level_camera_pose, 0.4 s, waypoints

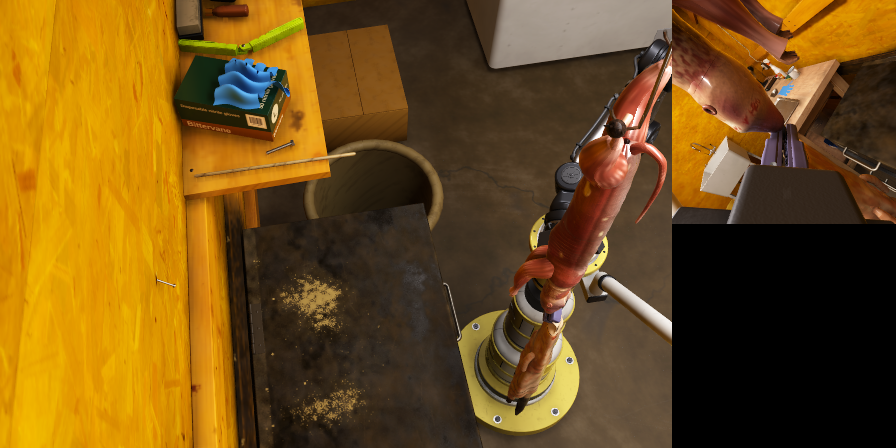R 288 1087 481, -25 20 -95, -51 80 31, 3. Camera 1516, -5 85 52, 100 6 0
R572772370475520405449580531003

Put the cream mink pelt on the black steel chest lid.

R573772370469529409497595531000
